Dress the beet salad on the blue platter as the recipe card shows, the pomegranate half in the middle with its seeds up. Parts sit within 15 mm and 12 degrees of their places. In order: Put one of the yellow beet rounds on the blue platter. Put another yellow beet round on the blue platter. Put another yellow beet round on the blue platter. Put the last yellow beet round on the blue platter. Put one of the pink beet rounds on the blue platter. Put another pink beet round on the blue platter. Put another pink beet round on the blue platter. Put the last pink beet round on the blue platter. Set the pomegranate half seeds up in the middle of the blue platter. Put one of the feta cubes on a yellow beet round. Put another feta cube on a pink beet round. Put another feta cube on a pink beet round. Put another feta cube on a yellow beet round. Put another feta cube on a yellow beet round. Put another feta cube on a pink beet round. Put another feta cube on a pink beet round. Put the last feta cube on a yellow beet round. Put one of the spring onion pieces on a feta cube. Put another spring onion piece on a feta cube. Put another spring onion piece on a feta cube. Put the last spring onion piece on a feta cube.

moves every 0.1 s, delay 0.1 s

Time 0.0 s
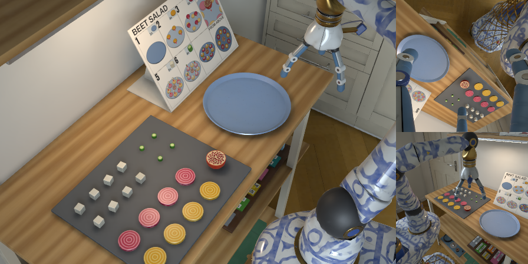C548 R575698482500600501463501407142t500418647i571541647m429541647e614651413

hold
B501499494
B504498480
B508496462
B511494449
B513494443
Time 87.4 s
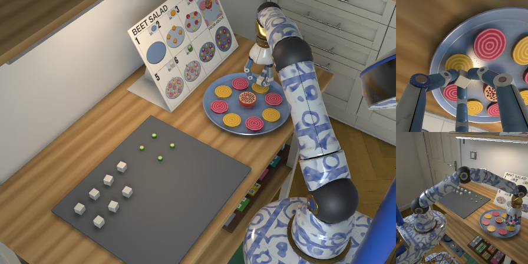C548 R554767550500600499442499418020t500483646i517510646m484510646e555681472

R501512501
R500508500
R500504500
hold
hold
Rt500501500i497499499m503499499
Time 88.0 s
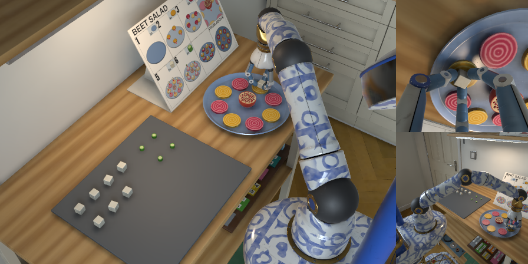C548 R554772551500600500442500418021t500483646i517510646m483510646e556684474

R500500500t500499500i499500500m500500501
Ri501501500m499501500
Rt500498500i501501500m499501500
Rt500498500i502501500m498501499
R500498499t500497500i503502500m498502500
R500491499t500490500i508505500m492505500
R498484498i507504500
R488481491500499500500t500492500
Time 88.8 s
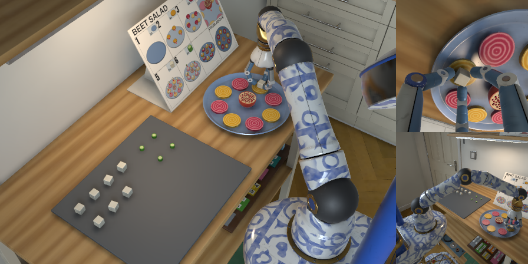C548 R554769551500600500442500418034t500476646i522513646m478513646e556683473

R476481481
R466485473500499500500e482478477
R460492468e479480475
R457498466499499500500e480483476
R458500466499498500500e482486477
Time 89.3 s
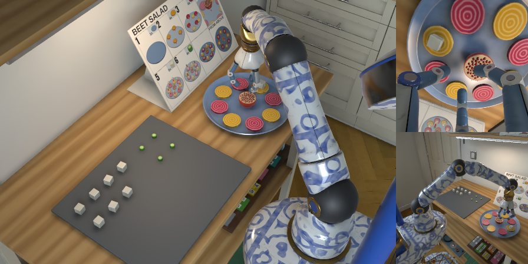C548 R538763538500600500444500417044t500470646i526515646m474515646e549673463

R458500465
R457499466
R457499466499499500500
R457500466
R457500466500499500500
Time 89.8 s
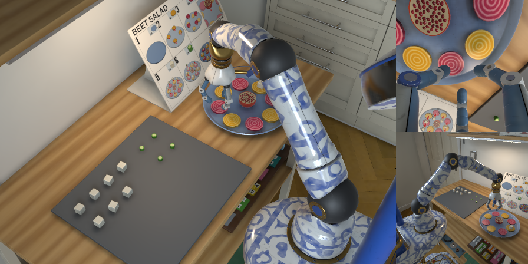C548 R515762520500600500445500416044t500470646i526515646m474515646e540666451

R458500466500498500500
R458499466e483498481
R457499466
R457500465499499500500
R458500466
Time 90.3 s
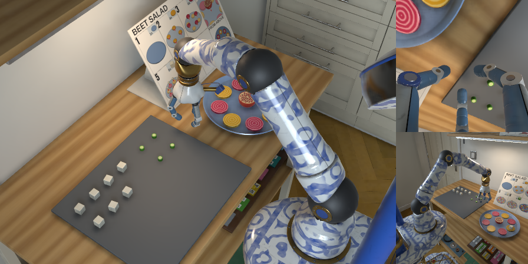C548 R491762501500600500447500415044t500470646i526515646m474515646e531664440

R458500467500499500500
R458500466500498500500
R458500466
R458500466
R457500466500499501500e480512484
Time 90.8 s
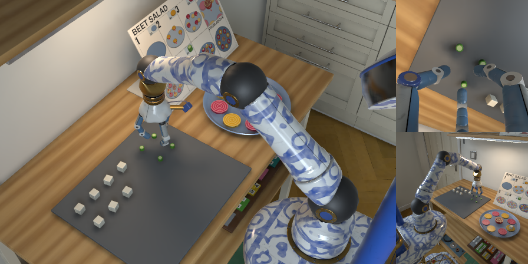C548 R468762483501600500449500414044t500470646i526515646m474515646e523666433

R458501466
R461502470500499501500
R467504474500499500500
R476506481500499500500
R485508488
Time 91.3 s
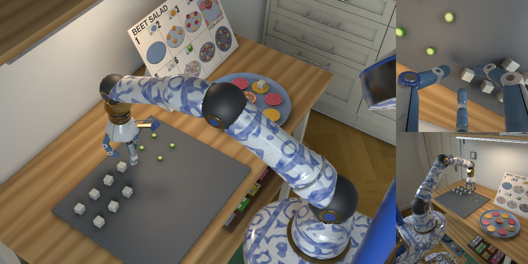C548 R447764467501600500451500413044t500470646i526515646m474515646e512674426

R493505495
hold
hold
hold
R499510500500499500500t500504500i496498500m504497500
R499519500t500509500i491495500m509495500
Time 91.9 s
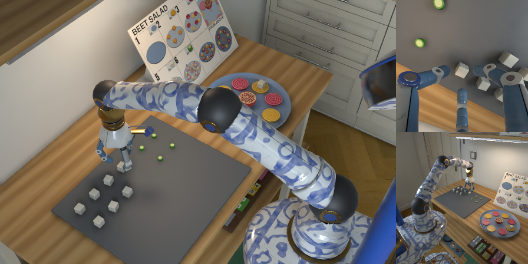C548 R444766465500600500451500413044t500470646i526515646m474515646e510677425

R499519501500499500500t500510500i490494500m510494500
R500514501t500510500i491495500m509495500
R501507500t500502499i496498498m504498498
Rt500501499i496498498m504498498
Rt500500499
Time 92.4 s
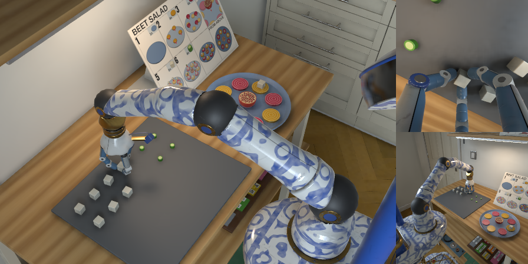C548 R444773465500600500452500412022t500482646i517509647m483509647e508680426

hold
hold
hold
R500496500
R500490500
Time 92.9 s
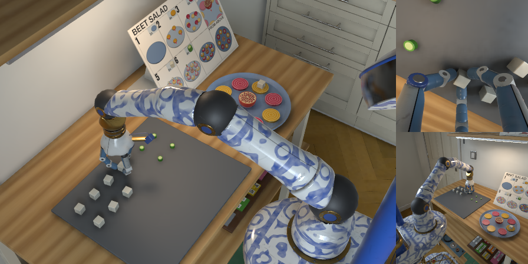C548 R444773465500600500452500412022t500482645i517509646m483509646e508680426

R505481503
R509475505
R507482504
hold
hold
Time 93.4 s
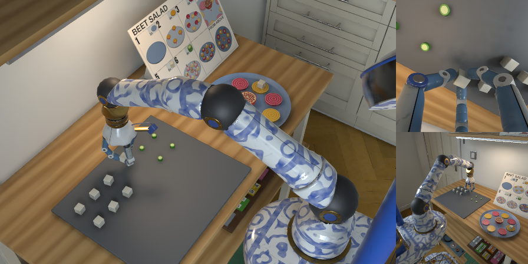C548 R446765466500600500452500412022t500482645i517509646m483509646e512675426

hold
R513495507
R525492515500501500500
R537492522e518481504
R544496526500501500500e520481506
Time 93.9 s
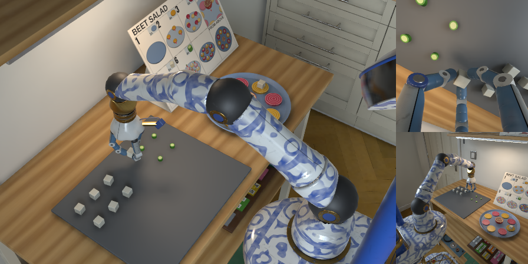C548 R454763471500600500451500413022t500482645i517509646m483509646e515672426

R547498528500501500500e522483509
R548499529499501500500e521486510
R547500529499502499500e520488511
R547500528e519489511
R548500528500501499500e519491511
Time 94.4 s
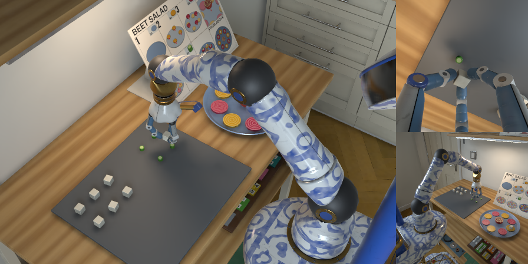C548 R479762486500600499449499414022t500482645i517509646m483509646e526663431

R548500529500501500500e519493511
R547499529500501500500
R547499528
R547500528500502499500
R547500529
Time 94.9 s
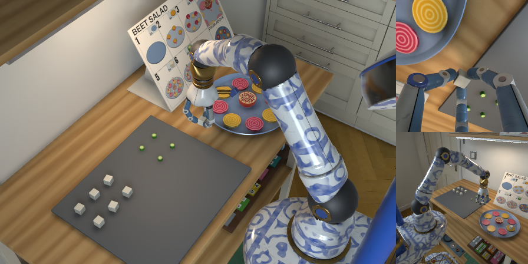C548 R506762501499600499448499415022t500482645i517509646m483509646e537659438

R547500529
R548500529501501500500
R547500528501502500500
R547500528
R547500529500501500500e512507518
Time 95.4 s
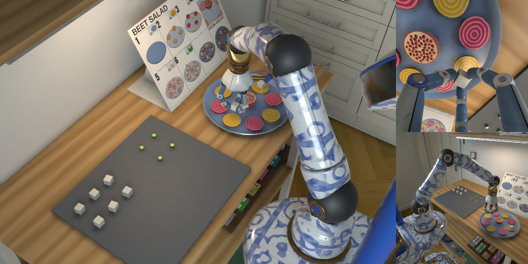C548 R532762517500600500445499416022t500482645i517509646m483509646e546659446

R547500529
R547502528500502500500
R546504528
R539509523501501499500
R530514518501501499500
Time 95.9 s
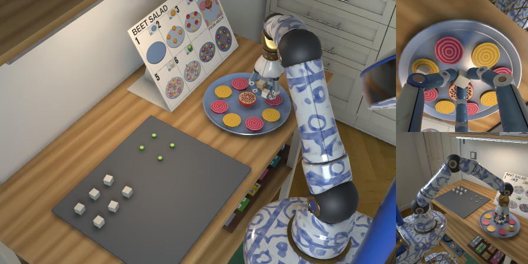C548 R557764532499600499444499417021t500482645i517509646m483509646e555665458

R517516511
R507516505
R502513501
R500509499
hold
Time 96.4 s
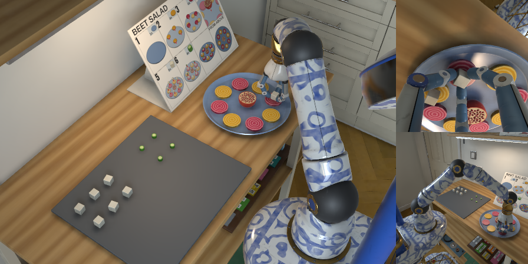C548 R564772536500600499443500418021t500482645i517509646m483509646e558670464

hold
R500501500
hold
Ri497499499m503499499
R500500500i499500500m501500500
Rt500499500i501500500m499500500
R500499500t500498500i501501500m499501500
Rt500497500i502501500m498501500
Rt500497500i502502500m498502500
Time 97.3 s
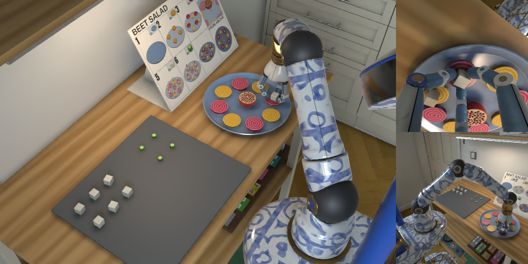C548 R564772536500600500443500418024t500480645i518509646m482509646e558670464

R500499500t500494500i506504500m495504500
R500492500t500493501i507505500m494505500
R498485498t500494501
R489481491t500496501i503503501m496502501
R479480482500499500500m498501501
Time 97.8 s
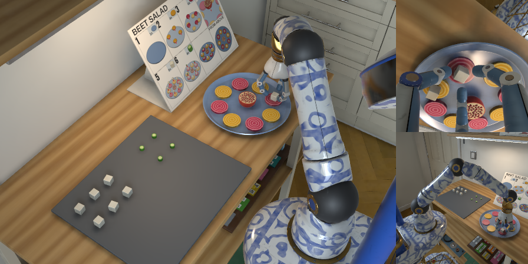C548 R563768535500600500443500418040t500472646i525513646m476514646e558669463

R469485474e487483476
R462493468500499500500e484484474
R459498467499498500500e485486475
R460499466499498500500
R459500465
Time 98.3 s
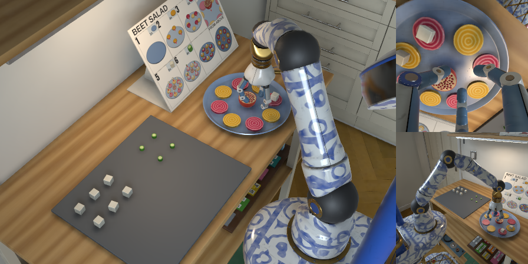C548 R544763520500600500445500416043t500471646i526515647m474515647e551660450

R459499466499499500500
R460499467499498500500
R460500466
R459500466500498500500
R460500466
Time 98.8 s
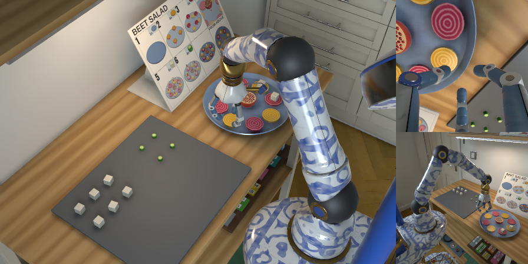C548 R522763501500600500447500415043t500471646i526515647m474515647e546655439

R460500466499498501500e488498482
R460500466
R459499466500499500500
R459499467500498500500
R459500466
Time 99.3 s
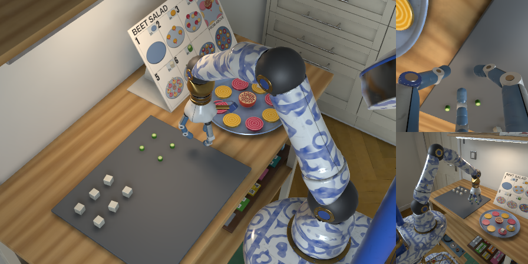C548 R499762483500600501449501414043t500471646i526515647m474515647e540654429

R459500466499499500500
R459500466500498500500
R459500466
R460500467500499501500
R460500466499498501500
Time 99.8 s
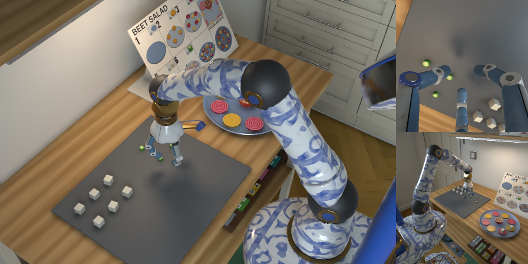C548 R477762465500600501452501412043t500471646i526515647m474515647e532656422

R459500466e480511486
R459501466500499500500
R464502469500499500500
R470504475500498501500
R478506483
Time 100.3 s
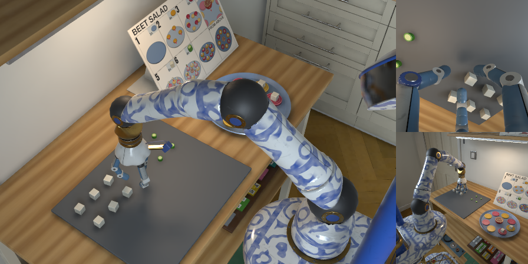C548 R455763447501600500454500411043t500471646i526515647m474515647e521662415

R486507488
R493505494
hold
hold
hold
R500510501500502500500t500505501i495497500m505497500
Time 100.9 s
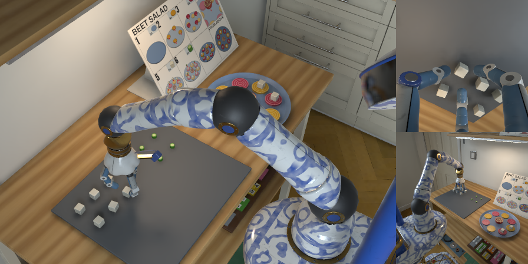C548 R450765443500600500455500411043t500471646i526515647m474515647e517666414

R499519501500504500500t500510501i490494500m510494500
R499519501t500512500i489494500m511494500
R500514500500501500500t500503499i496498499m504498499
R501508500t500505498i493496497m507496497
Rm506497497
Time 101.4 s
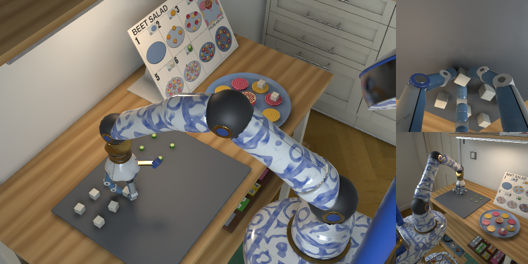C548 R450773443500600500452500412023t500481647i517510647m483509647e514669415

Rt500505499i493497498m507497498
hold
hold
R500499500
R500495500
R500490501
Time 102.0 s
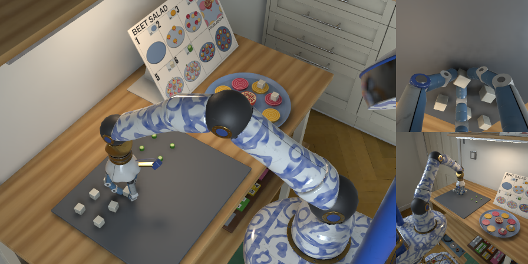C548 R450773443500600500452500412020t500483646i516509647m483508647e514669415

R503481505
R506476508
R505483506
hold
R500500500
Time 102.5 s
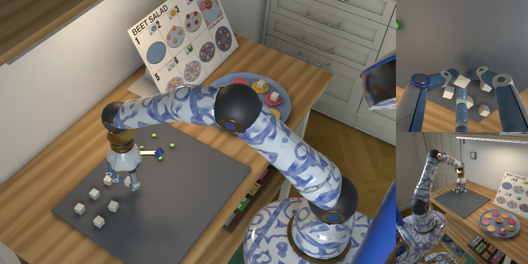C548 R452765445500600500452500412020t500483646i516509647m483508647e518665415

hold
R502499502
R509495511
R517492522500501500500
R526493534e512492510
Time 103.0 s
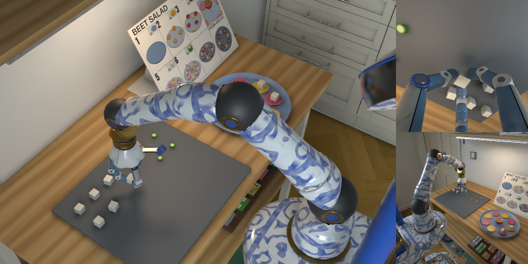C548 R454763449500600500452500413020t500483646i516509647m483508647e519664416

R531496542500501500500e512493514
R534498545500501500500e513494518
R535500545e512495519
R534500544500501499500
R534500544500502499500
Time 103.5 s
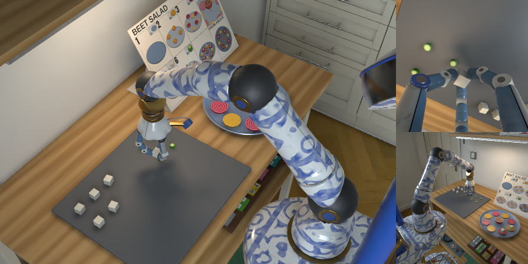C548 R472762471500600500450500413020t500483646i516509647m483508647e526660424

R534500545500502500500
R535500545
R535500545500501500500
R534500545
R534499545501501500500e507507521
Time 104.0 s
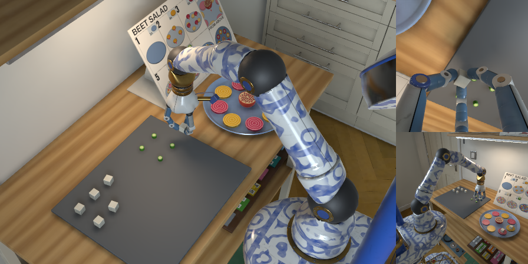C548 R491762496500600499448499415020t500483646i516509647m483508647e532661436

R534500545501502500500
R533500544
R534500544t500502499i493498497m507499497
R534500544501501500500
R534500545501502500500
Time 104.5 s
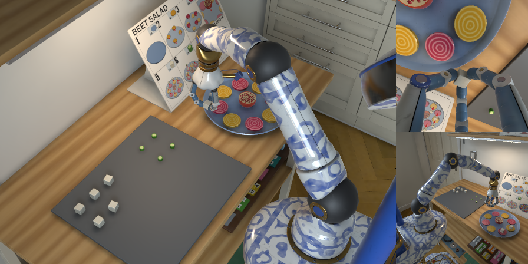C548 R510762520500600499446499416020t500483646i516509647m484509647e537666449

R534500545
R534500545500501500500
R534502545e512528530
R534505544501502500500
R528510538
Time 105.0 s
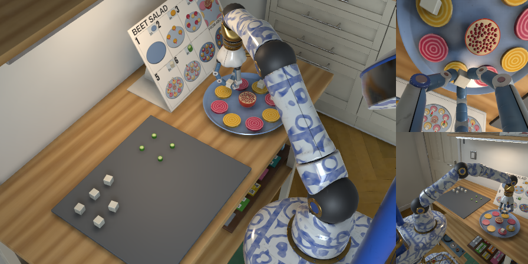C548 R528763544500600499444499417020t500483646i516509647m484509646e544678466

R523514530
R514517518
R506516508
R501512502501501500500
R500509500
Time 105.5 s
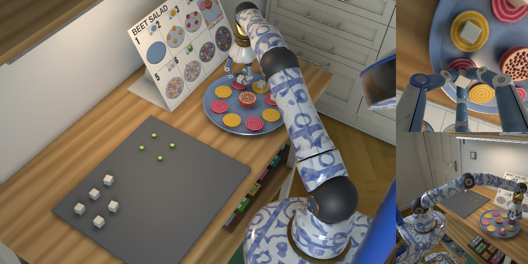C548 R537770555500600499443500418020t500483646i516509647m484509646e550692476

R500505500
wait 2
Rt500501500i497499499m503499499
R500500500t500499500i499500500m500500501
Ri501500500m499500500
Rt500498500i501501500m499501500
Rt500498500i502501500m498501499
R499498500t500497500i502502500m498502500
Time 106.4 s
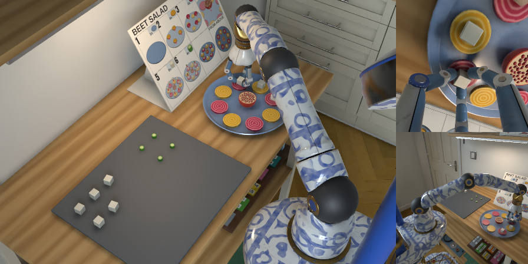C548 R537772555500600500443500418023t500481646i518509647m482509647e549692476

R499491500t500491500i507505500m493505500
R498484498t500490500i507505500m493505500
R489480488500499500500i506504500
R478480477500498500500m497502500
R468486467500498500500
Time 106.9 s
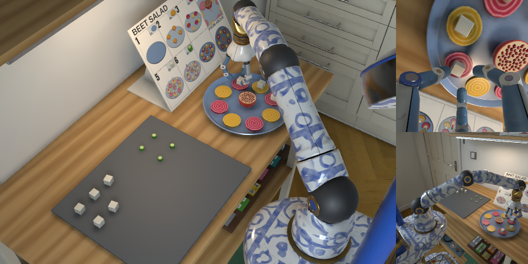C548 R534765552500600500443500418042t500471646i525514647m475514646e549688474

R464493462499498500500
R462497460499498500500e479478472
R461499459500498500500
R461499459500498500500
R462499460499498500500
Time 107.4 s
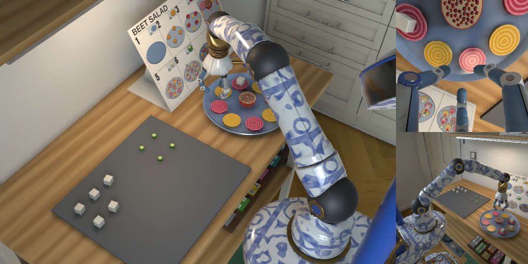C548 R513763531500600501446500416043t500470646i526515647m474515646e539674459

R461500460499498500500
R460500460499497499500
R461499460
R461500460499498500500
R462500460500498500500
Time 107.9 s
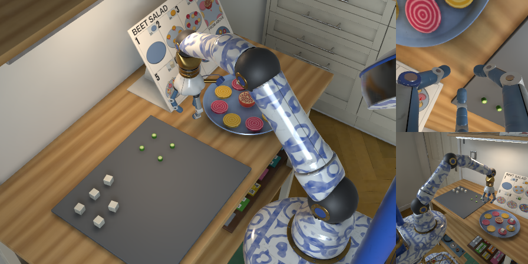C548 R492762509500600500450500414043t500470646i526515647m474515646e531668446

R461500460500498500500e484499478
R461499460500498500500e484501479
R461499460499497500500e485502481
R462500461
R461500460500498500500
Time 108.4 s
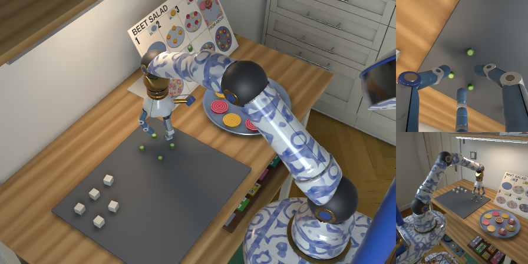C548 R470762488500600500454500411043t500470646i526515647m474515646e523667435

R460500460500498500500
R461500460500498501500
R461500460500498501500
R462500460500497500500
R465502464
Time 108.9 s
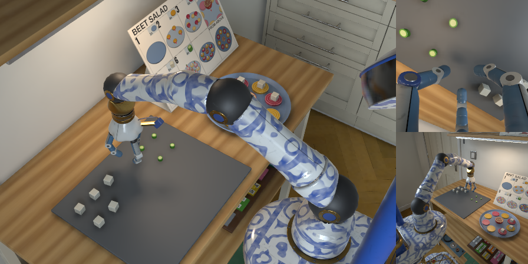C548 R449762466500600500457501410043t500470646i526515647m474515646e515671426

R469504469499498501500
R478506478
R486508486e491510492
R494506493
R498502498
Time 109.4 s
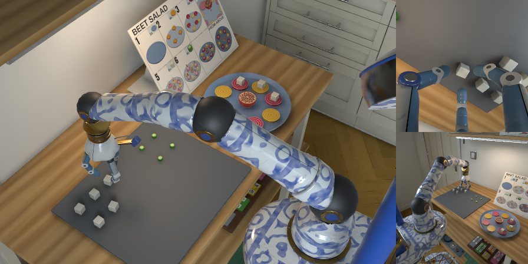C548 R436765453500600500459500409043t500470646i526515647m474515646e507679421

hold
hold
R499509500500498500500t500501500i497499500m502499500
R499518500500496500500t500507500i493496500m507496500
R500519500t500511500i489494500m510494500
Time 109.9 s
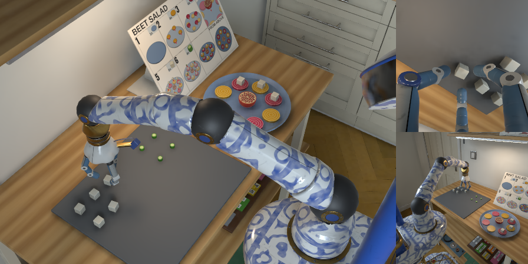C548 R435768453500600500461500408042t500471646i525514647m475514646e506680420

R500514501t500511501i490494500m510494500
R500507501t500504501i495497500m504498500
R500503500t500504500i499500500m500501500
Rt500502499i495498498m505498498
Rt500503498i493497497m507497497
